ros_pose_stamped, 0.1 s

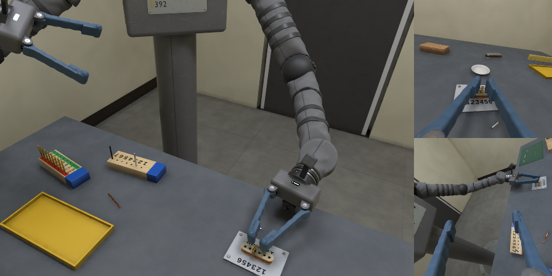R 395 -238 315, 3 90 -43, 89 -22 -40, 124. L 739 46 44, 58 -79 -20, -80 -59 1, 11. Camera 1090 -145 548, -80 19 -57, 23 97 1
right_pose: {position: {x: 0.3954, y: -0.2377, z: 0.3146}, orientation: {x: -0.726, y: -0.432, z: -0.290, w: 0.450}}
right_gripper: {position: 0.1240}
left_pose: {position: {x: 0.7385, y: 0.0463, z: 0.0437}, orientation: {x: 0.693, y: -0.348, z: 0.563, w: 0.286}}
left_gripper: {position: 0.0110}

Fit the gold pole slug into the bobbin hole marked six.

left_pose: {position: {x: 0.7382, y: 0.0454, z: 0.0436}, orientation: {x: 0.690, y: -0.347, z: 0.567, w: 0.287}}
